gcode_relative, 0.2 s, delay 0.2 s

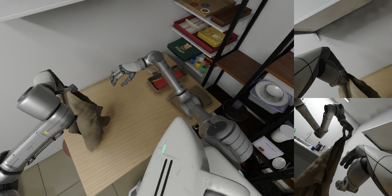R 628 -151 437, 10 67 -73, 11 72 68, 45, tips 14 20 134, 25 82 135, 7 81 136, -11 82 131. L 632 92 587, 34 -20 -92, -94 0 -35, 0, tips 17 -39 135, 19 -55 135, 8 -52 136, -12 -51 132. Base. Camera 114 52 1087, 44 -35 -83, -60 -80 2

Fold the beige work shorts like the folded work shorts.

T1 G91 G1 X0.0 Y0.0 Z0.0 A0.0 B0.0 C0.0 S45.0
